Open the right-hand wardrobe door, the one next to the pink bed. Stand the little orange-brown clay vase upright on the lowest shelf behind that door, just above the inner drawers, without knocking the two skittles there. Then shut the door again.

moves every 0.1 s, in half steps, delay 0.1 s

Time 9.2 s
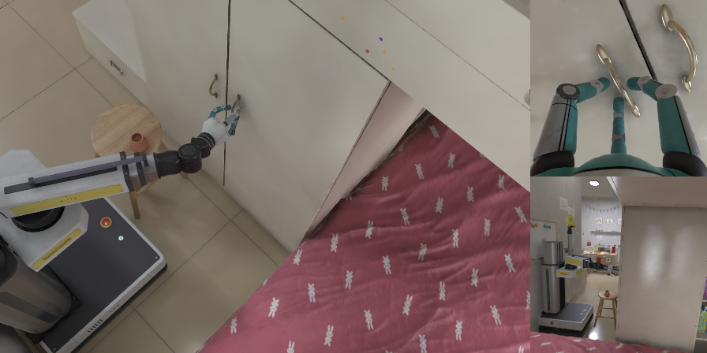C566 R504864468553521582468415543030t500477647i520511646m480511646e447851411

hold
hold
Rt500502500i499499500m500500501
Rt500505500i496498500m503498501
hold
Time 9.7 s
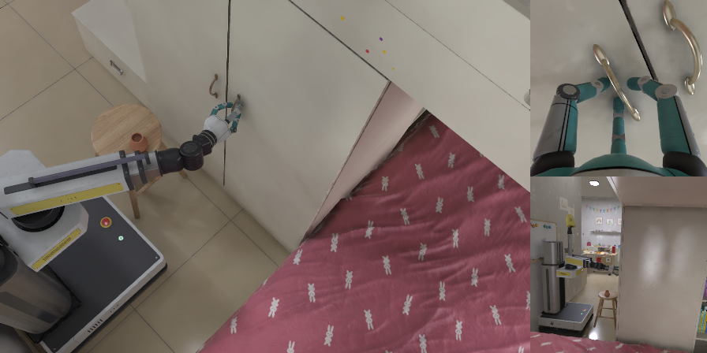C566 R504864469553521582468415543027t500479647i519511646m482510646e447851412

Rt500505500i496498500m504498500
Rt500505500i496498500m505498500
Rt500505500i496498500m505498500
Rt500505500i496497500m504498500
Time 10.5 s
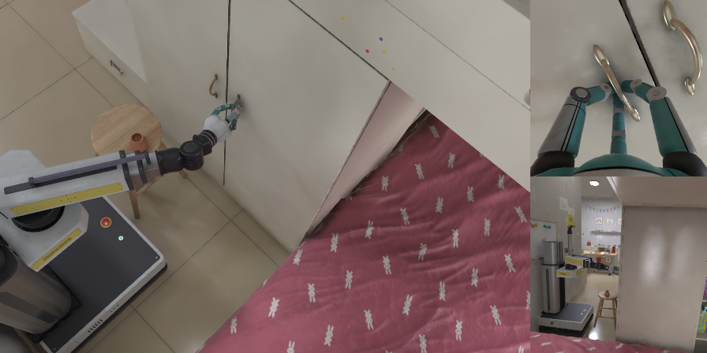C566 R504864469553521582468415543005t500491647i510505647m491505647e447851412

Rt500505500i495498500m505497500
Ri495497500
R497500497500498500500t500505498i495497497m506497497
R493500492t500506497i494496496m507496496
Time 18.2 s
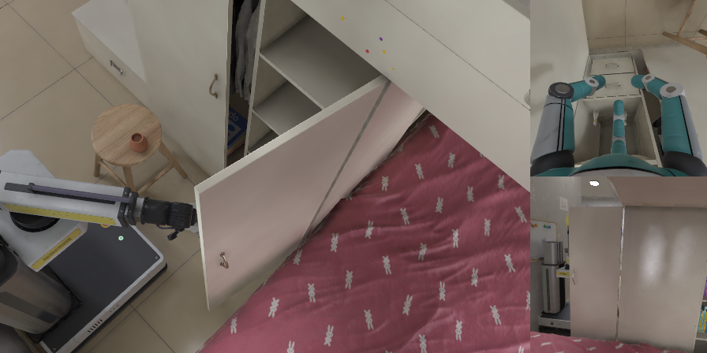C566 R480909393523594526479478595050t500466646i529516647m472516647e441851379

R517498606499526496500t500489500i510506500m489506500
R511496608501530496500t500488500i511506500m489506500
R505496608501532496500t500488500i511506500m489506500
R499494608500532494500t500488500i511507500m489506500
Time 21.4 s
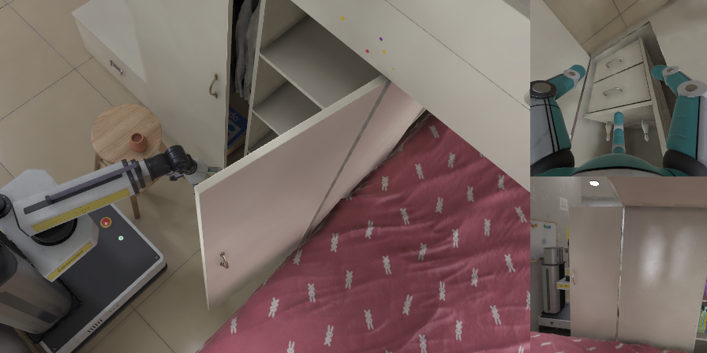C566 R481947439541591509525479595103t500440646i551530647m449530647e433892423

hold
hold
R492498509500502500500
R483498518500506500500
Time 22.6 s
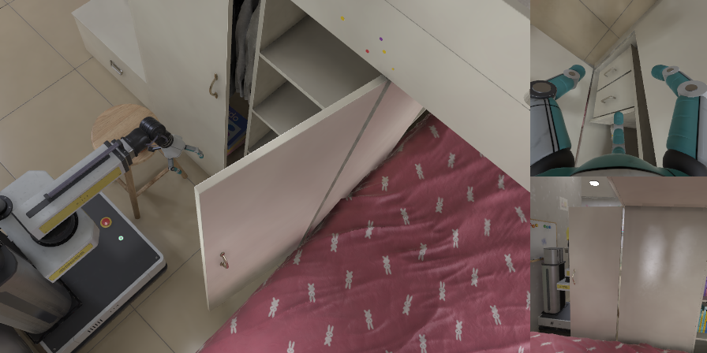C566 R455948466543590498549478585103t500440646i551530647m449530647e411893449

R410496558501516496500
R406496553501516496500
R402496548501514496500
R401496544498514494500
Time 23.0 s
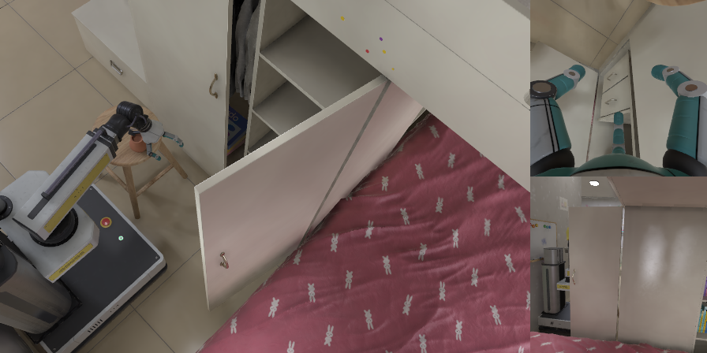C566 R435947477546588493558476578103t500440646i551530647m449530647e394893460

R399494538498512494500
R401494533500512494500
R412494526500510494500
R425496523499508496500
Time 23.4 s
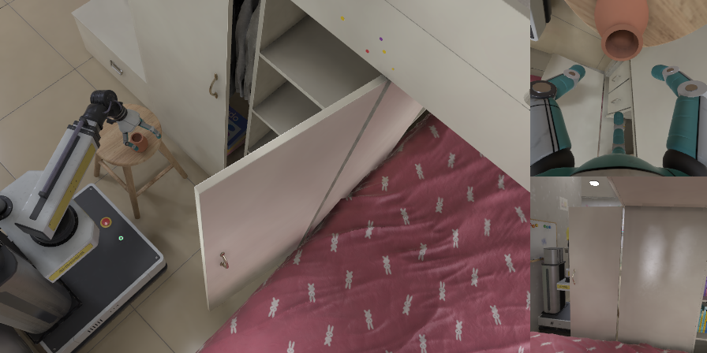C566 R414945485550585487563474573103t500440646i551530647m449530647e376893468

R448496515499504498500
R469498508500502500500
R487500504
hold
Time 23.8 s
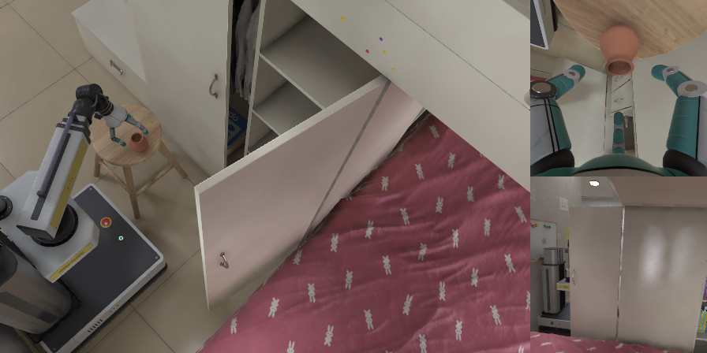C566 R406945487551585486564473572103t500440646i551530647m449530647e370892471

R500500500
hold
R500502500
R500510500e499510503
R500524500e499524503
R500540500e501536502
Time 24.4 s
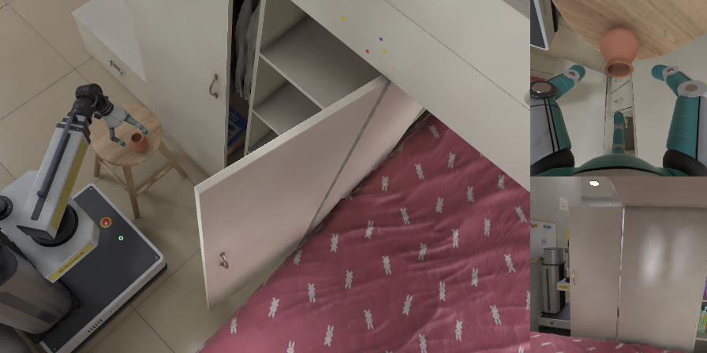C566 R406946487551585486564473572103t500440646i551530647m449530647e370895471

R500552500e503544501
R500558500e504546501
R500556500e504544501
R500552500e501544502
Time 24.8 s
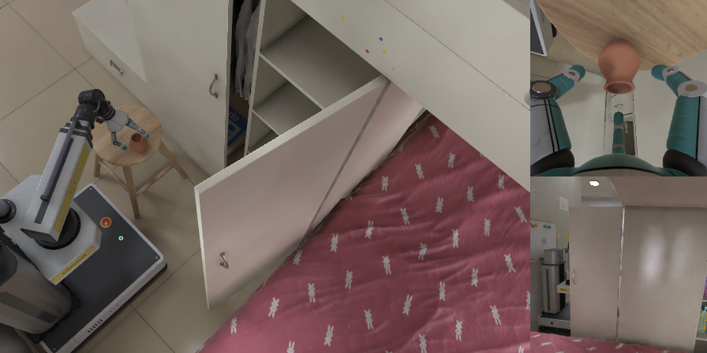C566 R406956487550586486565474572103t500440646i551530647m449530647e370905471

R500552500e501544502
R500546500e499544503
R500534500e495538504
hold
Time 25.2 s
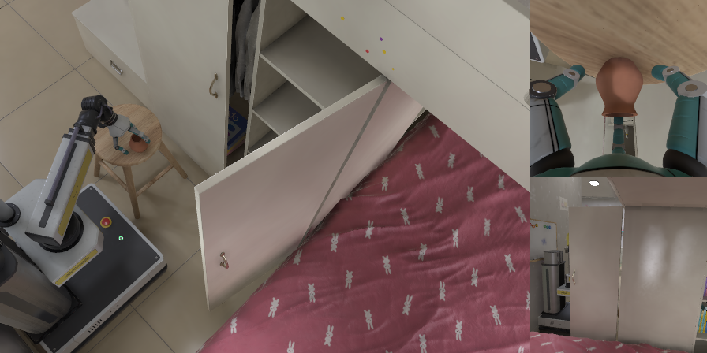C566 R406966487550585486564474572103t500440646i551530647m449530647e370914471

hold
hold
hold
R502500499t500504500
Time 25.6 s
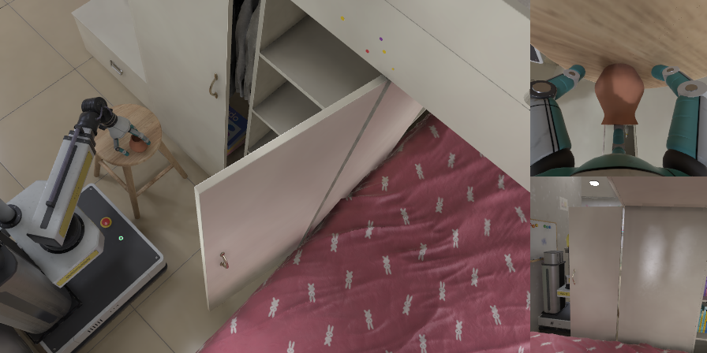C566 R406967487551585486564473572103t500440646i551530647m449530647e370915471

R504500501t500508500i497498500m502499500
R504500501i496498500m505497500
R504500501t500503500i496498500m508496500
Ri496498500m503498500
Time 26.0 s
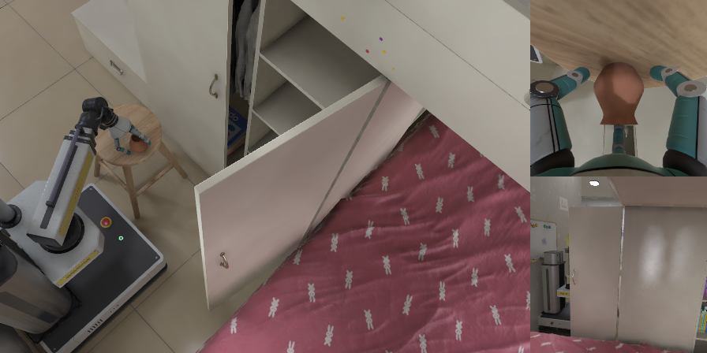C566 R407967487551585486564473572093t500447646i548528647m452528647e370915471

Ri496498500m503498500
Rt500501500i496498500m504498500
Rt500502500i496498500
Rt500504500i496497500m504498500
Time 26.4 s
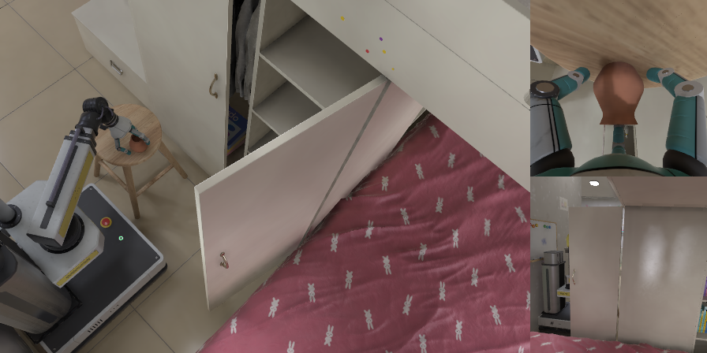C566 R407967487551585486564473572087t500447646i544526647m457525647e371915471

Rt500505500i496497500m504497500
Rt500505500i496497500m504497500
Rt500505500i496498500m504497500
Rt500505500i496498500m504498500
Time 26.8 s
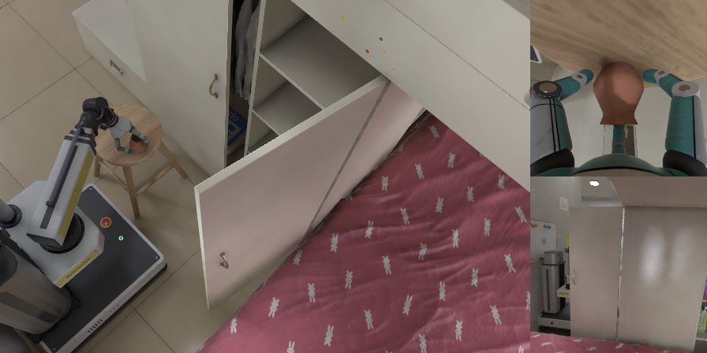C566 R407967487551585486564473572076t500453646i540523647m461522647e371915471

Rt500505500i495498500m505497500
Rt500505500i496498500m505497500
Rt500505500i499500500m505497500
Rt500502500i496498499m504498499
Rt500506499i490494498m509495497
Rt500511497i485491496m515491495
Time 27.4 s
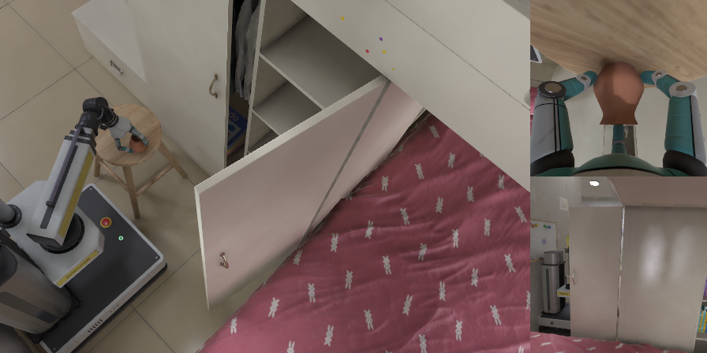C566 R407967487551585486564473572069t500457647i537522647m465521647e371915471

Ri485491496
hold
Rt500511498
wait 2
R500494500
R500484500e499484503
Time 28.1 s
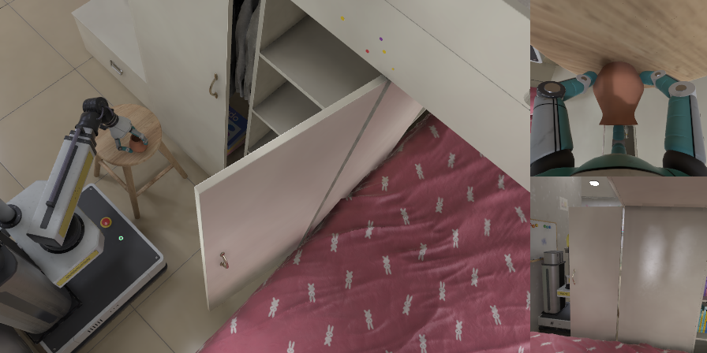C566 R407967487551585486564473572066t500458646i536520646m466520646e371914471

R500468500e499470503
R500452500e497460503
R500440500e493454504
R500442500e493454504
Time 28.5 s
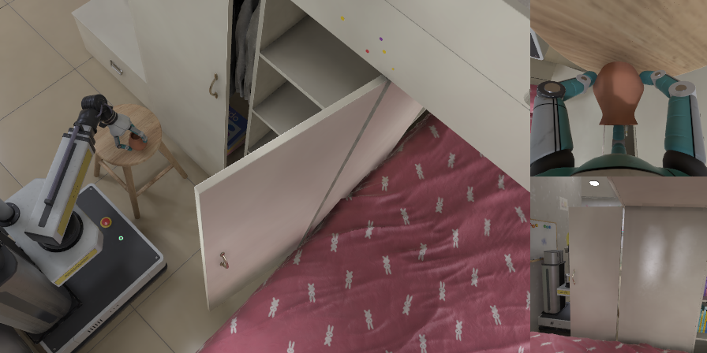C566 R407959487552584486564473572066t500458646i536520646m466520646e370906471

R500444500e497456503
R500444500e497456503
R500450500e499456503
R500460500e504458501
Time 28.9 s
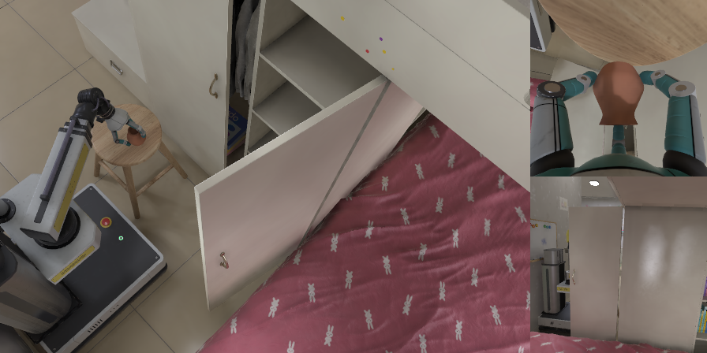C566 R407949487553584486564472572066t500458646i536520646m466520646e370896471

R500478500
hold
hold
hold
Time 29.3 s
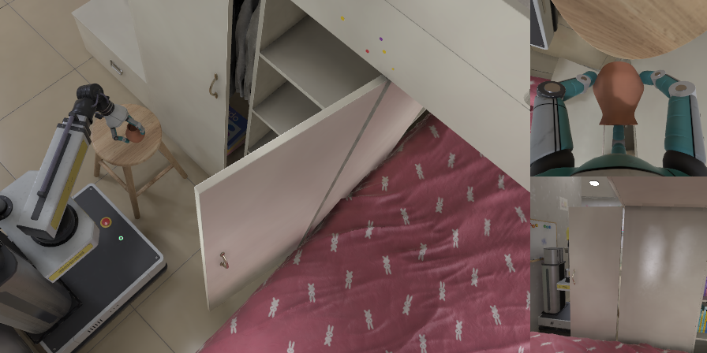C566 R407945487551585486564473572066t500458646i536520646m466520646e371893471

hold
R508498497
R518498496500498500500
R535500490500494500500
R552500487499492498500
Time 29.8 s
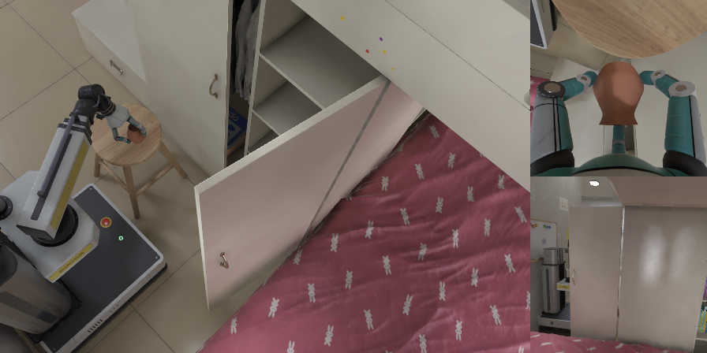C566 R410945487551585487563473573066t500458646i536520646m466520646e374893470

R573500479499490498500i485493497m513491497
R589500476500486500500
R600498472500484500500
R604498471499484498500
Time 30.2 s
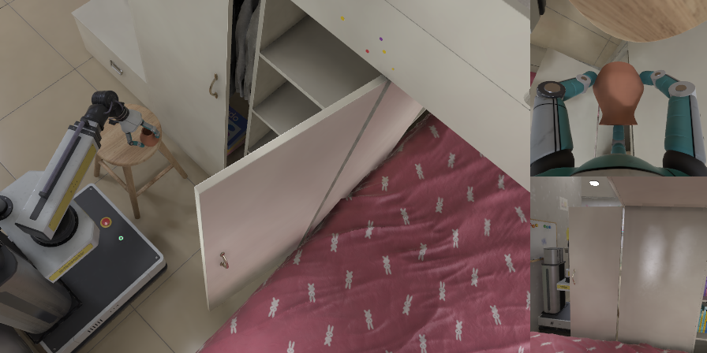C566 R427945482552585491557473578066t500458646i536521646m465519647e387893464

R607498468499484498500
R607498466500482500500
R607498466500482500500
R607498466499480498500
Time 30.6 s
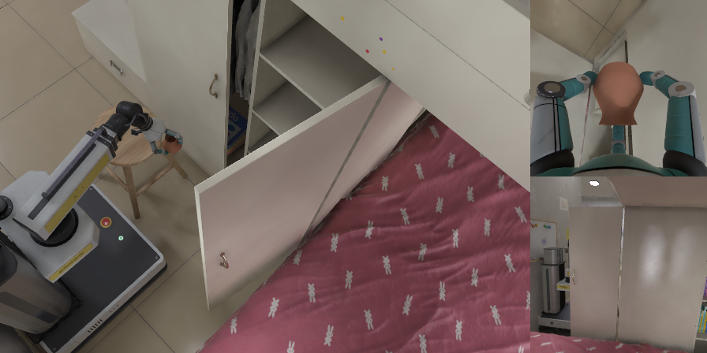C566 R450945475552585498547474584066t500458646i536521646m465519647e405893455

R606498464499480498500
R604500465499480498500
R604500465499480498500
R607498466499480498500
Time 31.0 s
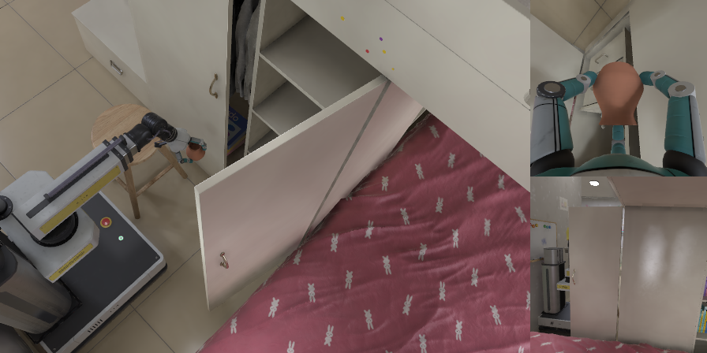C566 R473945468553585505533474590066t500458646i536521646m465519647e424893447

R607498466500480500500
R607498468500480500500
R608498470500480500500
R607498472500478500500
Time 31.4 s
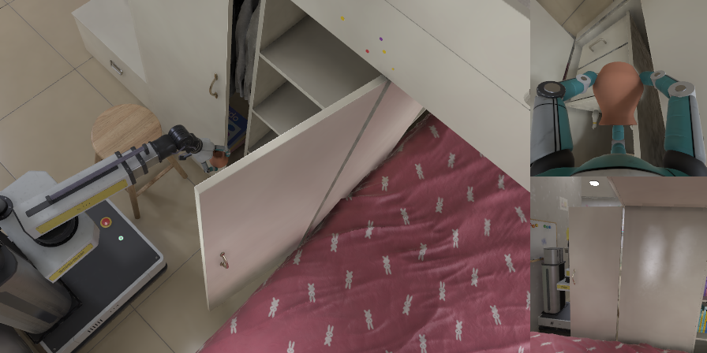C566 R496945461551585513519473594066t500458646i536521646m465519647e446893439

R609498478499478498500
R608498483499478498500
R611500490500478500500
R611498498500478500500i487492497m514493497
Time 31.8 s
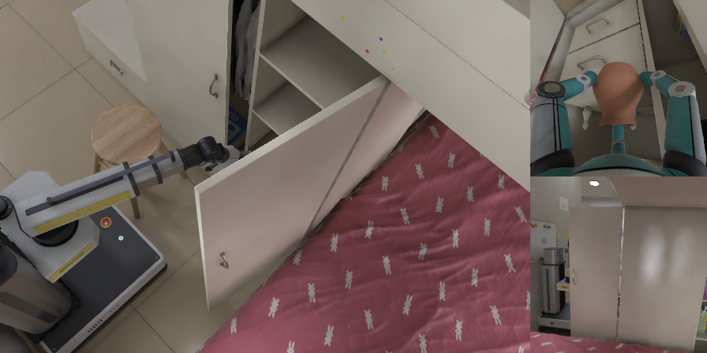C566 R519945456548585522503473596066t500458646i536521646m465519647e469893433

R608498508500480500500
R602498514500482500500
R589498519499484498500
R572500520499486498500
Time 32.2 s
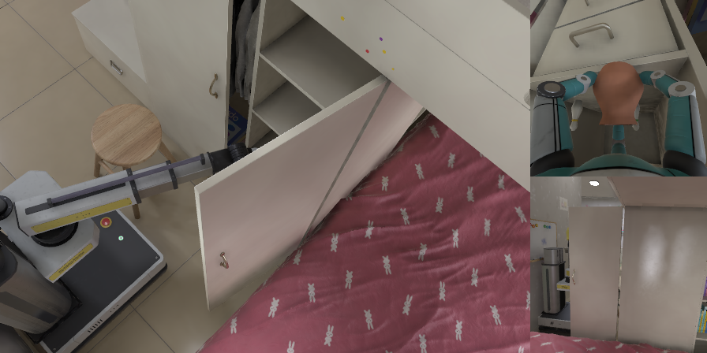C566 R542945458544585529489473596066t500458646i536520647m466520647e493893434

R559500518500488500500
R552500516500490500500
R538498513
R524498509502496499500
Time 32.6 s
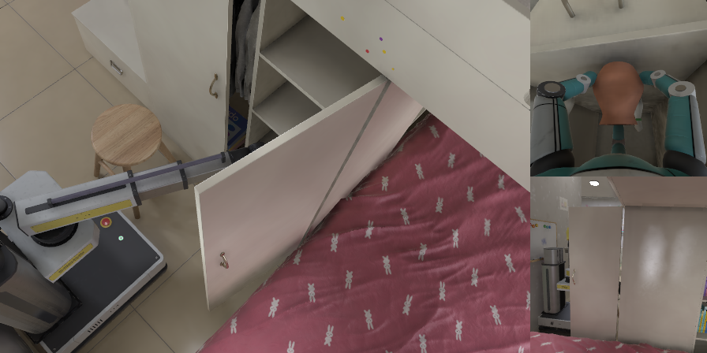C566 R554945462542585532481474595066t500458646i536520647m466520647e505893436

R510498505
hold
hold
hold
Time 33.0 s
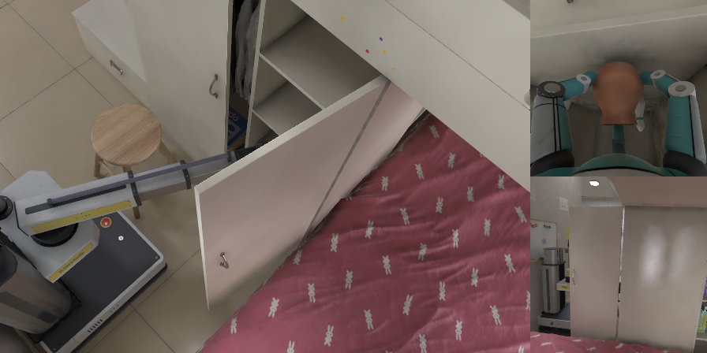C566 R557945463542585533480473594066t500458646i536520647m466520647e507893436

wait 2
R500502500
R500504500
R500506500
R500506500
R499506498
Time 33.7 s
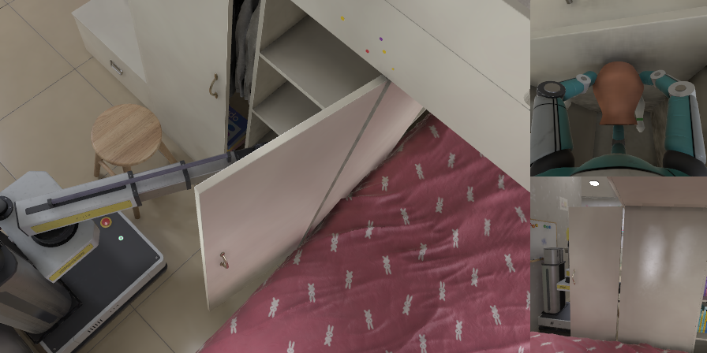C566 R557946463542585533480473594066t500458646i536520647m466520647e507894436

R499508498
R500508500i485492496m513491496
R500510500
R500508500
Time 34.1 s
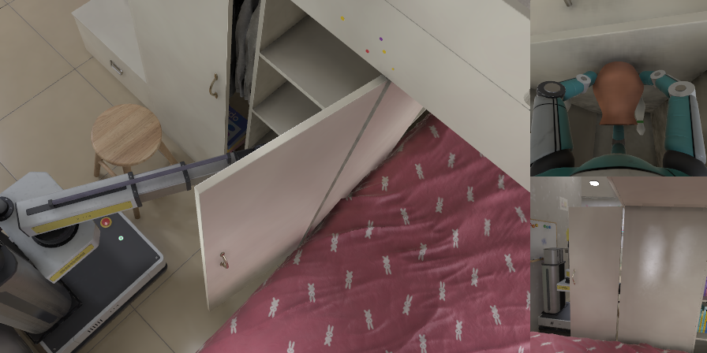C566 R557948463542585533480473594066t500458646i536520647m465519647e507896436

R500510500
R500508500
R500498500
Ri488492497
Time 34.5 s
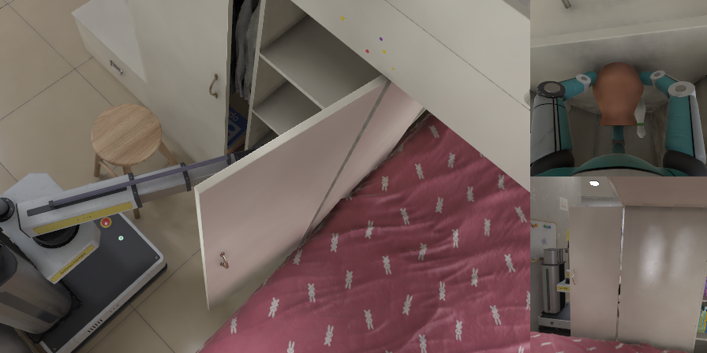C566 R557949463542584533480473594066t500458646i535521646m464519647e507897436

hold
hold
hold
Rt500510498i489493498m512494498
R500502500498500501500t500504499i495497499m505497499
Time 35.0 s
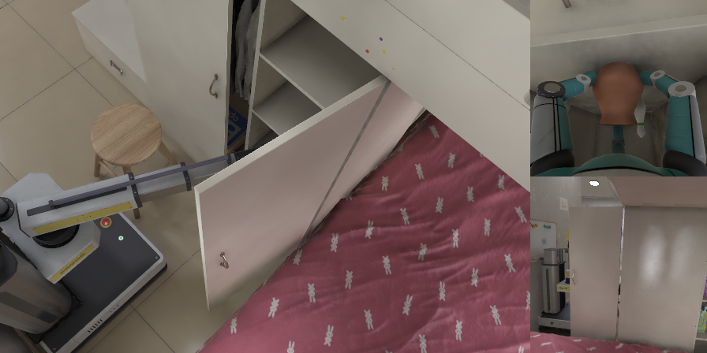C566 R557949463542585533480473594066t500457646i536520646m465519646e507897436

Rt500499500i499500500m499500500
Ri500501500
Rt500499500i501500500m499500500
Ri501500500m499500500
Rt500498500i502501500m498501500
Rt500494500i506504500m494504500
R499496498503500497500t500491500i508505500m491506500
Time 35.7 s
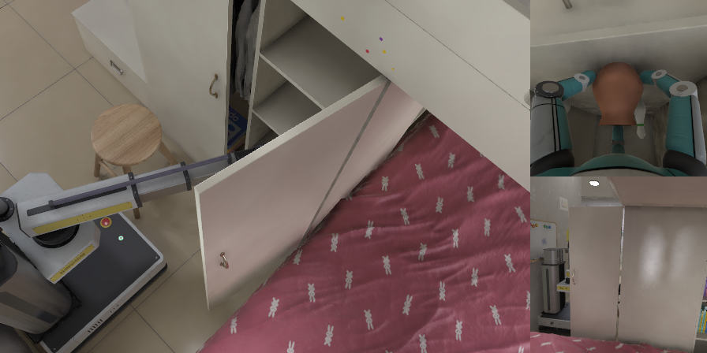C566 R557949463541585532480474594074t500454646i539522646m461521647e507897436

R497490497506500494500t500489500i510506500m490507500
R492482494511500488500t500491500i509505500m491506500
R484472489515500482500t500495500
R463468470516500480500m497502500
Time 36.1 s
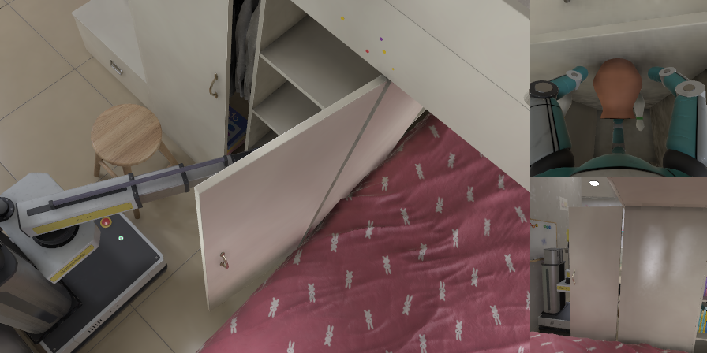C566 R555945462548579538477469592098t500442647i549528647m451528647e501897432

R442470454513500483500
R430480441509500489500
R425492435505498496500t500504500i498499500m501500500
R425508428497494505500t500507500i496498500m504498500
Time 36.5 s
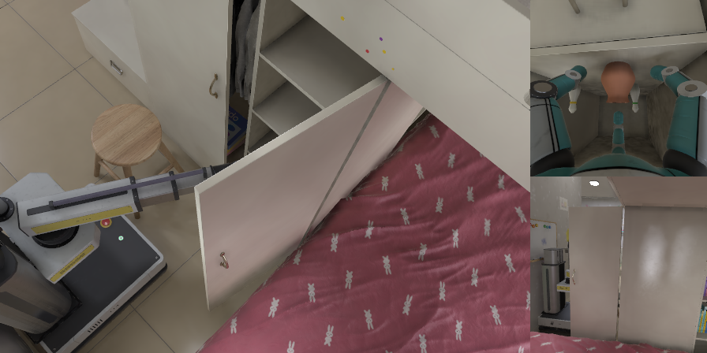C566 R541941450554571544474464590099t500443647i550529647m450529647e483897418

R426520424493490511500t500506500
R427522421490488514500t500503500i495498500m504498500
R425520422490488514500i496498500m504498500
R425518422491490511500i496497500m504498500
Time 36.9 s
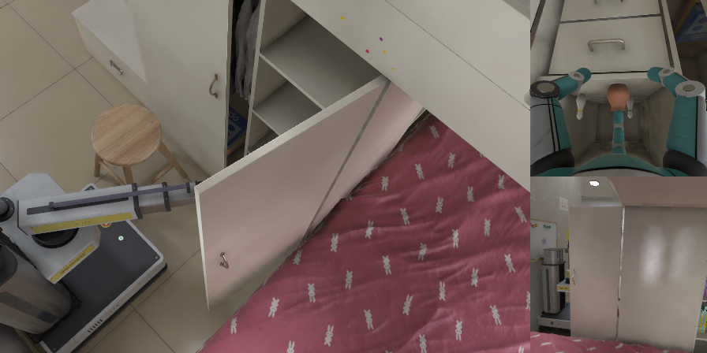C566 R525945434545578544470467590089t500448647i545526647m454526647e473897404

R426518419491490511500t500503500i496497500m504498500
R428518419491490511500t500505500i496497500m504498500
R428516419491490511500i496498500m504498500
R428514417493492511500t500505500i496498500m504497500
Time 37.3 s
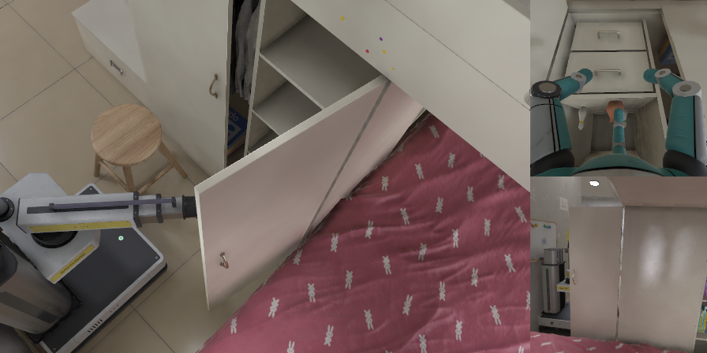C566 R509948417535584542466470589079t500452647i541523647m459524647e462897390

R428512417492492509500t500505500i496498500m504497500
R429510416492490509500t500505500i496498500m504497500
R431510416492490509500t500505500i496498500m505498500
R433510413494490508500t500505500i496498500m505498500
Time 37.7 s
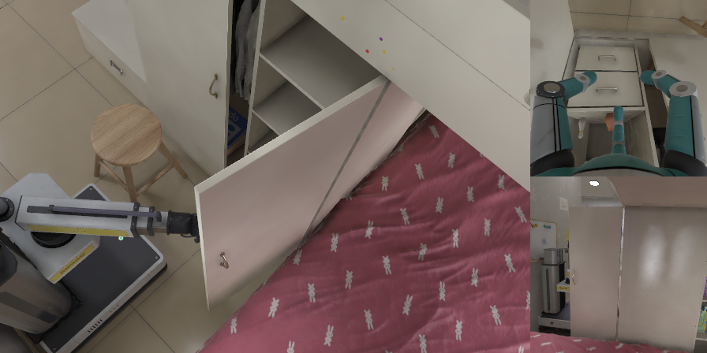C566 R493951398527588540461472588069t500458647i536521647m463521647e451897376

R435510412494492508500t500505500i496498500m505498500
R438508409494492508500t500505500i496497500m505497500
R440506409496490506500t500505500i496497500m505497500
R443506405496490506500t500505500i496497500m505497500
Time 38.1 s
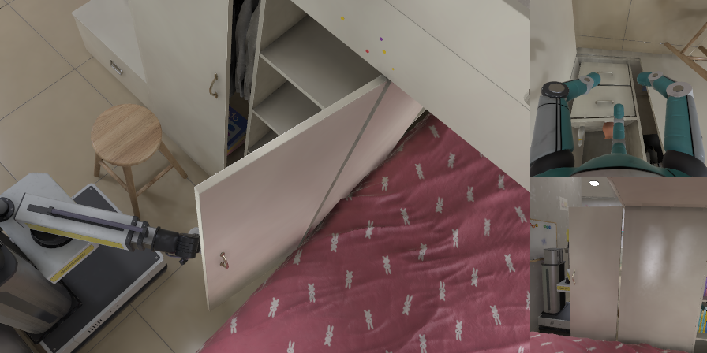C566 R479952379520590539457472586057t500464647i532518647m469518647e442897362

R446506404496492508500t500505500i495498500m505497500
R453504400496492508500t500505500i495498500m505497500
R461504397498494507500t500505500i495498500m505497500
R472504393498494507500t500505500i496497500m505497500
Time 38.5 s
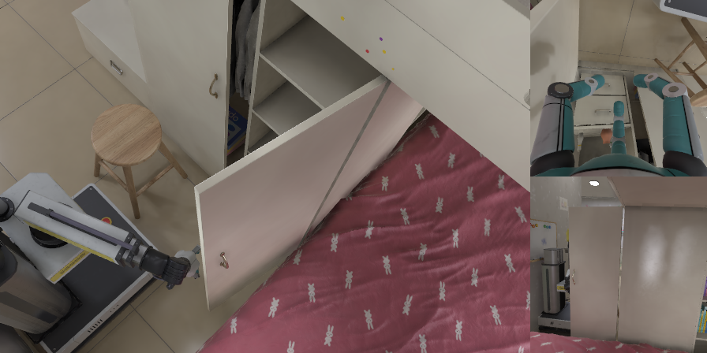C566 R468953358514591539453472584045t500470647i527516647m474515647e437897345

R482502390500496506500t500505500i496497500m505497500
R496498389502496506500t500505500i496497500m505497500
R512498391504496505500t500505500i496498500m505497500
R535496397506498506500t500505500i495498500m505497500
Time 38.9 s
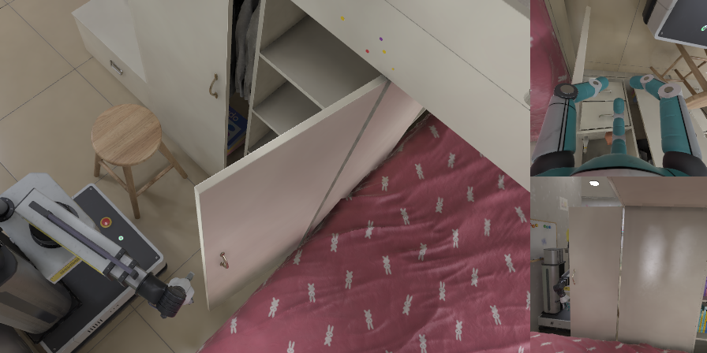C566 R466953334510591541452468582033t500476647i522513647m480512647e440897324

R556490409512500504500t500505500i495498500m505497500
R577482434518500502500t500505500i495497500m505497500
R593476462523502501500t500505500i496497500m505497500
R600470496528504501500t500505500i496497500m505497500
